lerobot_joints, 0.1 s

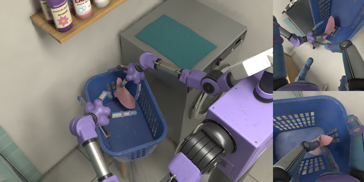R joints 40 -15 41 32 -66 97, 776 39 759, 37 44 -82, 29 -89 -35, 0, tips 0 -6 179, 116 0 177, 7 13 179, -116 0 177. L joints 4 46 108 111 -80 -26, 582 269 999, 41 -71 -57, -29 49 -82, 59, tips 0 39 179, 144 0 160, 0 -39 179, -144 0 160. Camera -157 644 2226, 47 -35 -81, -65 -76 -5
{"right_j1.pos": 40.0, "right_j2.pos": -15.0, "right_j3.pos": 41.2, "right_j4.pos": 32.3, "right_j5.pos": -66.5, "right_j6.pos": 97.1, "right_grip.pos": 0, "right_thumb_x.pos": 0.0, "right_thumb_y.pos": -5.6, "right_thumb_z.pos": 179.1, "right_index_x.pos": 115.9, "right_index_y.pos": 0.0, "right_index_z.pos": 177.0, "right_middle_x.pos": 6.6, "right_middle_y.pos": 13.3, "right_middle_z.pos": 178.7, "right_ring_x.pos": -115.9, "right_ring_y.pos": 0.0, "right_ring_z.pos": 177.0, "left_j1.pos": 3.8, "left_j2.pos": 46.1, "left_j3.pos": 108.4, "left_j4.pos": 111.2, "left_j5.pos": -79.9, "left_j6.pos": -25.8, "left_grip.pos": 30, "left_thumb_x.pos": 0.0, "left_thumb_y.pos": 39.5, "left_thumb_z.pos": 178.9, "left_index_x.pos": 143.6, "left_index_y.pos": 0.0, "left_index_z.pos": 159.8, "left_middle_x.pos": 0.0, "left_middle_y.pos": -39.5, "left_middle_z.pos": 178.7, "left_ring_x.pos": -143.6, "left_ring_y.pos": 0.0, "left_ring_z.pos": 159.8}

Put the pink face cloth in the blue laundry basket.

{"right_j1.pos": 39.7, "right_j2.pos": -15.2, "right_j3.pos": 34.0, "right_j4.pos": 23.7, "right_j5.pos": -51.6, "right_j6.pos": 95.2, "right_grip.pos": 0, "right_thumb_x.pos": 0.0, "right_thumb_y.pos": 26.4, "right_thumb_z.pos": 155.0, "right_index_x.pos": 116.4, "right_index_y.pos": 0.0, "right_index_z.pos": 176.5, "right_middle_x.pos": 0.1, "right_middle_y.pos": -30.3, "right_middle_z.pos": 143.6, "right_ring_x.pos": -116.3, "right_ring_y.pos": 0.0, "right_ring_z.pos": 176.5, "left_j1.pos": 3.8, "left_j2.pos": 46.1, "left_j3.pos": 108.4, "left_j4.pos": 111.3, "left_j5.pos": -79.9, "left_j6.pos": -25.8, "left_grip.pos": 30, "left_thumb_x.pos": 0.0, "left_thumb_y.pos": 39.5, "left_thumb_z.pos": 179.0, "left_index_x.pos": 146.5, "left_index_y.pos": 0.0, "left_index_z.pos": 157.0, "left_middle_x.pos": 0.0, "left_middle_y.pos": -39.8, "left_middle_z.pos": 178.8, "left_ring_x.pos": -146.4, "left_ring_y.pos": 0.0, "left_ring_z.pos": 157.0}
